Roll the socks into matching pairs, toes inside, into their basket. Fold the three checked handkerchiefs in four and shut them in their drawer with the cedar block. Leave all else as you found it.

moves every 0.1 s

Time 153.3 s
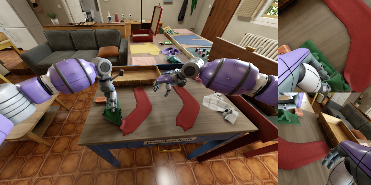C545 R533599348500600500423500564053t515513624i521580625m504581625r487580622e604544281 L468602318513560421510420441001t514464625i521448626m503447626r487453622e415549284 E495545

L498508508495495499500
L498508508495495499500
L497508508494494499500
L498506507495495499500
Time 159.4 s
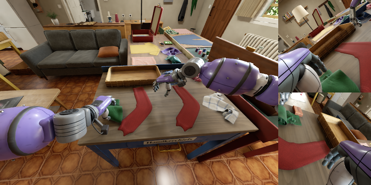C545 R533599348500600500423500564053t515513624i521580625m504581625r487580622e604544281 L465600315504596529485529406058t515490625i521417625m504417626r487416622e387549256 E495545

L499515497505500499500
L499515498505500499500
L499513498505500499500e501508496
L500511498e501505499
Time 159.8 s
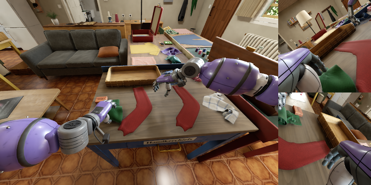C545 R533599348500600500423500564053t515513624i521580625m504581625r487580622e604544281 L465606315506593536486537408058t515490625i521417625m504417626r487416622e387554254 E495545

L500508499
L500507500
L500507500
L500507500
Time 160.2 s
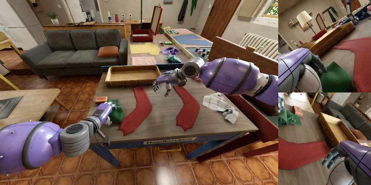C545 R533598347500600500423500564053t515513624i521580625m504581625r487580622e604544281 L465609314506593537486537408058t515490625i521417625m504417626r487416622e387555253 E495545

L500506500
hold
hold
L500501501t500497500i500503500m500503500r500503500
L501501502t500495500i500505500m500505500r500505500
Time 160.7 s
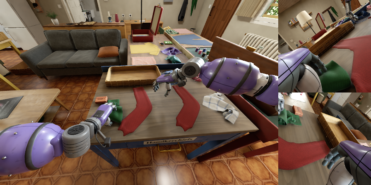C545 R533598347500600500423500564053t515513624i521580625m504581625r487580622e604544281 L465611314506593537486537408058t515489624i521417625m504417626r487416622e388556253 E495545

L501501502i500505500m500505500r500505500
L500501502t500495500i500505500m500505500r500505500
L500501502t500496500i500505500m500505500r500505500
L500501502t500496500i500505500m500506500r500505500
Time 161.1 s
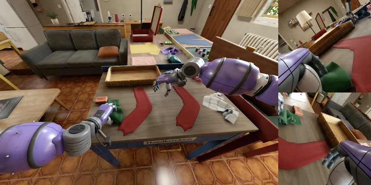C545 R533598347500600500423500564053t515513624i521580625m504581625r487580622e604544281 L465611315506593537486537408045t515483625i521423625m504423626r487423622e388556254 E495545

L500501502t500496500i500505500m500506500r500505500
L500501502t500496500i500505500m500506500r500505500
L500501502t500496500i500505500m500506500r500505500
L501500502t500495500i500505500m500506500r500505500
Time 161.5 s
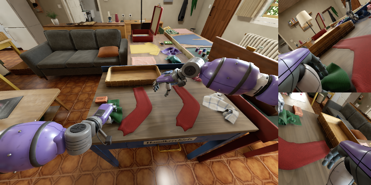C545 R533598347500600500423500564053t515513624i521580625m504581625r487580622e604544281 L465612316506593537486537408035t515479625i521429625m504430626r487429622e388556254 E495545

L501500502t500495500i500505500m500506500r500505500
L500501502t500495500i500505500m500506499r500505500
Lt500495500i500505500m500507499r500505500
L500501501t500495500i500506500m500507499r500505500
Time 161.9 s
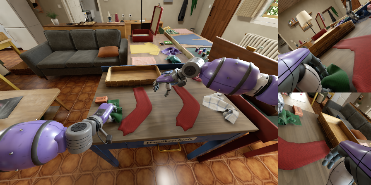C545 R533598347500600500423500564053t515513624i521580625m504581625r487580622e604544281 L465612317506593537486537408026t515475625i521434626m504435626r487434622e389556255 E495545

L501502502t500494500i500506500r500505500
L501502502t500494500i500506500m500506500r500506500
L500502502t500494500i500507500m500506500r500506500
Lt500493499i500508499m500506499r500506500
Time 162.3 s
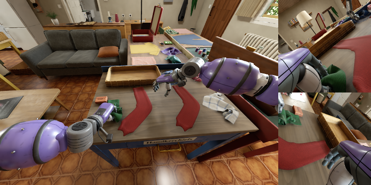C545 R533598347500600500423500564053t515513624i521580625m504581625r487580622e604544281 L465612318506593537486538408015t515470625i521439626m504440626r487441622e389557255 E495545

L500503501t500492499i500509499m500507499r500506500
L500503502t500496499i500509499m500507499r500506499
L500503501t500495499i500505499m500502499r500506499
Lt500487497i499509497m500505498r500506499
